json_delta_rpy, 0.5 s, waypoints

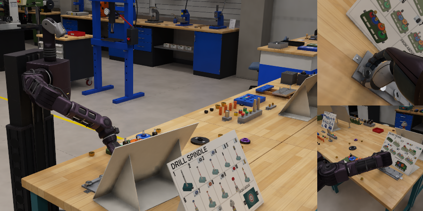R 583 -219 884, -1 0 -100, 96 -27 -1, 29, tips 13 19 104, 20 60 105, 5 60 105, -8 33 56, -18 33 50. Base. Camera 1416 -1662 1671, -40 87 -29, 91 42 2

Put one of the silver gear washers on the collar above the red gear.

{"arm": {"position": {"x": 0.1, "y": 0.0, "z": 0.1}, "grip": 0.11, "thumb": {"thumb_x": 0.0, "thumb_y": 3.6, "thumb_z": 0.2}, "index": {"index_x": 0.1, "index_y": -5.0, "index_z": 0.1}, "middle": {"middle_x": 1.0, "middle_y": -2.8, "middle_z": 0.2}, "ring": {"ring_x": -0.1, "ring_y": 0.2, "ring_z": -0.8}, "little": {"little_x": 0.3, "little_y": -0.1, "little_z": -0.7}}, "base": {"forward": 0.1, "left": 0.1, "turn_left": 0.0}}
